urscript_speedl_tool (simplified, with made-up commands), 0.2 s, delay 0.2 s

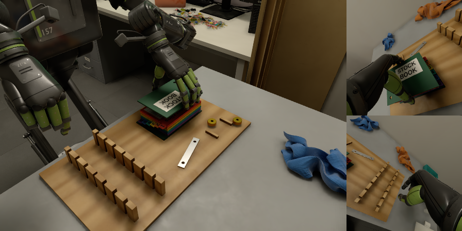R -222 335 377, 0 100 0, 75 0 -66, 7, tips 15 31 125, 16 62 125, 7 44 74, -10 40 66, -22 38 60. L -11 434 605, -2 100 -7, -79 2 62, 96, tips 10 18 120, 22 -107 123, 3 -107 122, -13 -117 115, -28 -114 95. Base. Camera 1314, -1 64 77, 100 1 0

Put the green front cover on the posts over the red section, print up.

right: speedl(in_tool([-0.003, 0.001, 0.001, 0.00, 0.00, 0.00]), a=5)
right: rq_move(237)
right: set_thumb([0.000, 0.000, 0.000])
right: set_index([0.000, 0.000, 0.000])
right: set_middle([0.000, 0.000, 0.000])
right: set_ring([0.000, 0.000, 0.000])
right: set_little([0.000, 0.000, 0.000])
left: speedl(in_tool([0.004, 0.003, 0.026, 0.00, 0.00, 0.00]), a=5)
left: rq_move(3)
left: set_thumb([0.000, 0.000, 0.000])
left: set_index([0.000, 0.000, 0.000])
left: set_middle([0.000, 0.000, 0.000])
left: set_ring([0.000, 0.000, 0.000])
left: set_little([0.000, 0.000, 0.000])
set_base([0.000, 0.000, 0.00])
